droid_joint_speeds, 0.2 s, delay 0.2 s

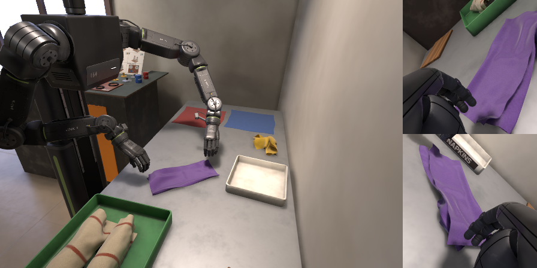R joints -35 11 -31 129 -37 -60 43, 283 -97 851, 10 -1 -99, 99 -9 10, 40, tips 13 13 104, 18 66 105, 4 66 105, -10 66 103, -23 68 92. L joints 77 29 -124 73 -20 25 86, 512 73 857, 2 -14 -99, -14 98 -14, 38, tips 12 -14 105, 18 -64 105, 3 -65 105, -11 -66 102, -23 -67 92. Torso joints 831. Base. Camera 678 -727 1383, -21 85 -48, 97 25 3

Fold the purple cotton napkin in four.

[0.00, 0.00, 0.00, 0.00, 0.00, 0.00, 0.00, 0.50, 0.000, 0.000, 0.000, 0.000, 0.000, 0.000, 0.000, 0.000, 0.000, 0.000, 0.000, 0.000, 0.000, 0.000, 0.000, -0.13, -0.08, 0.06, -0.17, 0.01, 0.03, -0.06, 0.53, 0.000, 0.000, 0.000, 0.000, 0.000, 0.000, 0.000, 0.000, 0.000, 0.000, 0.000, 0.000, 0.000, 0.000, 0.000, 0.000, 0.000, 0.000, 0.00]
